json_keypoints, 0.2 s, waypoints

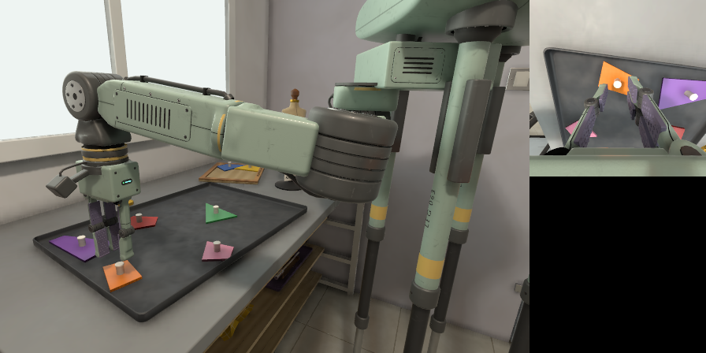R 689 211 62, 0 0 -100, 89 -46 0, 32. Base. Camera 443 665 319, -1 -96 -27, -100 0 2
{"arm": {"points": [688.7, 211.2, 182.5, 666.0, 222.9, 62.4, 712.1, 198.9, 62.6]}, "base": [0.0, 0.0, 0.000]}

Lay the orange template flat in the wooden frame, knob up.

{"arm": {"points": [688.6, 211.1, 171.5, 666.0, 222.9, 51.4, 712.1, 198.9, 51.6]}, "base": [0.1, 0.0, 0.000]}
